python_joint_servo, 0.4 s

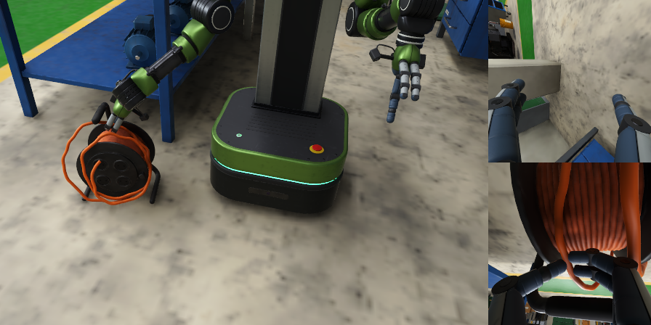R joints 41 1 61 -51 -85 -20, 243 -553 267, -6 -50 -86, 99 8 -11, 4, tips 0 -12 128, 12 7 128, -12 12 130. L joints 15 -18 140 3 -112 -14, 429 279 604, 77 0 -64, -64 0 -77, 126, tips 0 75 145, 12 -74 147, -12 -74 147. Torso joints 280. Camera 1296 75 1042, -78 -13 -61, -21 98 7
right.servo_j([0.718, 0.010, 1.068, -0.890, -1.489, -0.357])
right.gripper.move(0.004)
right.move_thumb(0.000, -0.012, 0.128)
right.move_index(0.012, 0.007, 0.128)
right.move_middle(-0.012, 0.012, 0.130)
left.servo_j([0.260, -0.317, 2.443, 0.050, -1.956, -0.236])
left.gripper.move(0.126)
left.move_thumb(0.000, 0.075, 0.145)
left.move_index(0.012, -0.074, 0.147)
left.move_middle(-0.012, -0.074, 0.147)
torso.move(0.280)

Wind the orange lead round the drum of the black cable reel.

right.servo_j([0.701, -0.108, 1.250, -0.859, -1.450, -0.433])
right.gripper.move(0.000)
right.move_thumb(0.000, 0.005, 0.114)
right.move_index(0.012, -0.007, 0.121)
right.move_middle(-0.012, -0.002, 0.122)
